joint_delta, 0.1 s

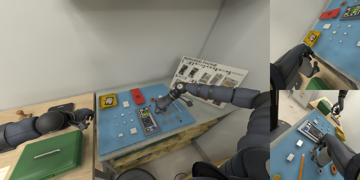R joints 80 70 -102 101 125 -57 -83, 430 -275 915, 0 5 -100, -9 99 5, 0, tips 17 35 106, 19 56 108, 7 44 67, -10 41 60, -21 40 54. L joints 82 63 -99 133 46 -57 57, 440 168 969, 0 0 -100, -90 43 0, 6, tips 18 -32 106, 18 -61 108, 7 -43 74, -10 -40 66, -21 -39 59. Torso joints 741. Base. Camera 131 -20 1458, 71 -18 -68, -24 -97 0

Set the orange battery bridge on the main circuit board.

R510507508507499486511500t500503499i501497498m500500500r500500500l500500500 L500500500500500500500501t500500500i500500500m500500500r500500500l500500500 B500500500
